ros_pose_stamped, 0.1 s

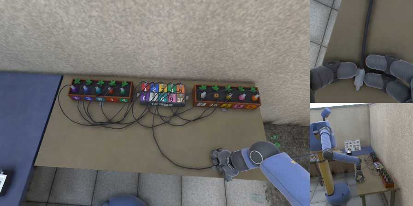R 489 -598 2, 0 -1 -100, 96 29 0, 10, tips 0 -18 158, 15 16 160, -15 15 160. Base. Camera 423 -278 927, 40 2 -91, 2 -100 -1
pose: {position: {x: 0.4888, y: -0.5979, z: 0.0020}, orientation: {x: 0.595, y: 0.804, z: -0.004, w: 0.002}}
gripper: {position: 0.0104}
thumb: {thumb_x: 0.0000, thumb_y: -0.0176, thumb_z: 0.1584}
index: {index_x: 0.0152, index_y: 0.0155, index_z: 0.1595}
middle: {middle_x: -0.0152, middle_y: 0.0150, middle_z: 0.1598}
base: {forward: 0.0000, left: 0.0000, turn_left: 0.000}

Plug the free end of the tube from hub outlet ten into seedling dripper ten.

pose: {position: {x: 0.4889, y: -0.5978, z: 0.0015}, orientation: {x: 0.595, y: 0.803, z: -0.004, w: 0.002}}
gripper: {position: 0.0072}
thumb: {thumb_x: 0.0000, thumb_y: -0.0167, thumb_z: 0.1574}
index: {index_x: 0.0152, index_y: 0.0139, index_z: 0.1596}
middle: {middle_x: -0.0152, middle_y: 0.0130, middle_z: 0.1588}
